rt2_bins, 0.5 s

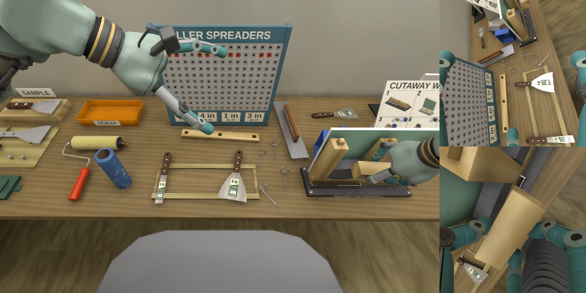R 393 -421 206, 30 0 -95, -95 6 -30, 43, tips 0 -35 147, 21 16 144, -21 16 145. L 423 37 440, 22 -71 -67, -97 -20 -10, 142, tips 0 82 147, 71 -41 147, -71 -41 147. Base. Head 0 52. Camera 101 -2 689, 62 0 -78, 0 -100 0

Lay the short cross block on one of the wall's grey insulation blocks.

0 134 133 121 123 96 134 204 128 128 128 128 128 128 128 128 128 128 128 128 128 128 128 0 128 128 128 128 128 128 128 128 128 128 128 128 128 128
